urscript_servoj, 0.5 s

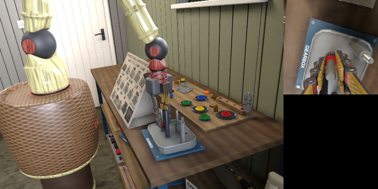R joints 17 13 42 99 0 25 42, 490 -136 81, 0 0 -100, 85 52 0, 21. Torso joints 252. Base. Camera 428 -911 494, -1 93 -36, 99 -3 -10
servoj([0.2893, 0.2243, 0.7390, 1.7298, 0.0033, 0.4406, 0.7321])
rq_move(214)
set_torso([0.252])
set_base([0.000, 0.000, 0.0000])

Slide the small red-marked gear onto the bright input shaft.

servoj([0.2905, 0.2516, 0.7512, 1.7156, 0.0084, 0.4196, 0.7261])
rq_move(232)
set_base([0.000, 0.000, 0.0001])
